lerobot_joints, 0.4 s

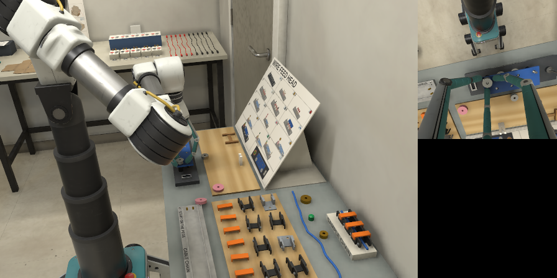R joints 48 35 -93 133 46 -94 50, 314 -33 57, 1 0 -100, 68 74 1, 30, tips 0 -22 200, 19 11 200, -19 10 200. Torso joints 484. Camera 279 -1098 715, 11 87 -49, 99 -15 -5
{"j1.pos": 48.1, "j2.pos": 34.9, "j3.pos": -93.4, "j4.pos": 132.8, "j5.pos": 45.6, "j6.pos": -93.5, "j7.pos": 50.2, "grip.pos": 17, "thumb_x.pos": 0.0, "thumb_y.pos": -21.6, "thumb_z.pos": 199.8, "index_x.pos": 18.6, "index_y.pos": 10.9, "index_z.pos": 199.7, "middle_x.pos": -19.1, "middle_y.pos": 10.4, "middle_z.pos": 199.9, "t1.pos": 484.3}

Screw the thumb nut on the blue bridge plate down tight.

{"j1.pos": 58.6, "j2.pos": 35.0, "j3.pos": -103.5, "j4.pos": 133.0, "j5.pos": 49.6, "j6.pos": -85.9, "j7.pos": 0.3, "grip.pos": 17, "thumb_x.pos": 0.0, "thumb_y.pos": -21.5, "thumb_z.pos": 199.8, "index_x.pos": 18.3, "index_y.pos": 10.6, "index_z.pos": 199.6, "middle_x.pos": -18.9, "middle_y.pos": 9.9, "middle_z.pos": 199.9, "t1.pos": 484.7}
